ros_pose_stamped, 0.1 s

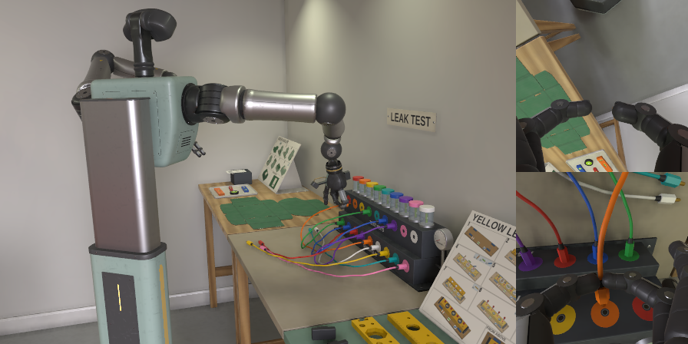R 464 -547 135, 21 -9 -97, 78 61 11, 1, tips 0 -11 129, 23 77 145, 0 8 131, -23 77 145. L 433 120 319, 0 0 -100, -10 100 0, 20, tips 0 20 129, 23 -103 129, 0 -18 131, -23 -102 129. Base. Camera -1258 -883 628, 91 35 -20, 35 -94 -4
right_pose: {position: {x: 0.4638, y: -0.5471, z: 0.1350}, orientation: {x: 0.441, y: 0.890, z: 0.006, w: 0.114}}
right_gripper: {position: 0.0012}
right_thumb: {thumb_x: 0.0000, thumb_y: -0.0114, thumb_z: 0.1291}
right_index: {index_x: 0.0230, index_y: 0.0772, index_z: 0.1453}
right_middle: {middle_x: 0.0000, middle_y: 0.0075, middle_z: 0.1310}
right_ring: {ring_x: -0.0230, ring_y: 0.0772, ring_z: 0.1454}
left_pose: {position: {x: 0.4328, y: 0.1201, z: 0.3185}, orientation: {x: -0.048, y: 0.999, z: 0.000, w: 0.001}}
left_gripper: {position: 0.0195}
left_thumb: {thumb_x: 0.0000, thumb_y: 0.0195, thumb_z: 0.1286}
left_index: {index_x: 0.0230, index_y: -0.1027, index_z: 0.1291}
left_middle: {middle_x: 0.0000, middle_y: -0.0177, middle_z: 0.1308}
left_ring: {ring_x: -0.0230, ring_y: -0.1025, ring_z: 0.1290}
base: {forward: 0.0000, left: 0.0000, turn_left: 0.000}

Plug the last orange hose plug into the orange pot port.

right_pose: {position: {x: 0.4706, y: -0.5546, z: 0.1342}, orientation: {x: 0.441, y: 0.890, z: 0.006, w: 0.114}}
right_gripper: {position: 0.0000}
right_thumb: {thumb_x: 0.0000, thumb_y: -0.0042, thumb_z: 0.1248}
right_index: {index_x: 0.0230, index_y: 0.0774, index_z: 0.1456}
right_middle: {middle_x: 0.0000, middle_y: -0.0042, middle_z: 0.1240}
right_ring: {ring_x: -0.0230, ring_y: 0.0774, ring_z: 0.1457}
left_pose: {position: {x: 0.4327, y: 0.1202, z: 0.3184}, orientation: {x: -0.048, y: 0.999, z: 0.000, w: 0.000}}
left_gripper: {position: 0.0196}
left_thumb: {thumb_x: 0.0000, thumb_y: 0.0194, thumb_z: 0.1286}
left_index: {index_x: 0.0230, index_y: -0.1024, index_z: 0.1296}
left_middle: {middle_x: 0.0000, middle_y: -0.0183, middle_z: 0.1309}
left_ring: {ring_x: -0.0230, ring_y: -0.1022, ring_z: 0.1294}
base: {forward: 0.0001, left: 0.0000, turn_left: 0.000}
